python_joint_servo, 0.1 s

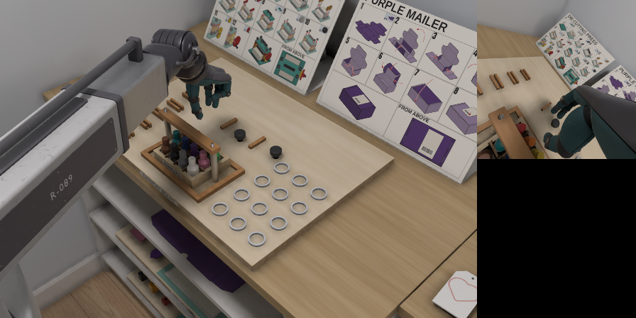R joints -43 85 126 -6 -51 9, 563 488 137, -3 -4 -100, 81 59 -4, 36, tips 15 22 122, 24 73 123, 6 73 123, -9 31 79, -19 32 71. Torso joints 696. Base. Camera 232 -449 868, 30 68 -67, 91 -42 -3
arm.servo_j([-0.757, 1.483, 0.126, -0.103, -0.886, 0.161])
arm.gripper.move(0.036)
arm.move_thumb(0.015, 0.022, 0.122)
arm.move_index(0.024, 0.073, 0.123)
arm.move_middle(0.006, 0.073, 0.123)
arm.move_ring(-0.009, 0.031, 0.079)
arm.move_little(-0.019, 0.032, 0.071)
torso.move(0.696)
base.move(0.000, 0.000, 0.000)

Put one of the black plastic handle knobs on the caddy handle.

arm.servo_j([-0.691, 1.467, 0.154, 0.077, -0.848, -0.142])
arm.move_index(0.023, 0.073, 0.123)
arm.move_middle(0.006, 0.074, 0.123)
arm.move_ring(-0.009, 0.031, 0.078)
arm.move_little(-0.018, 0.032, 0.071)
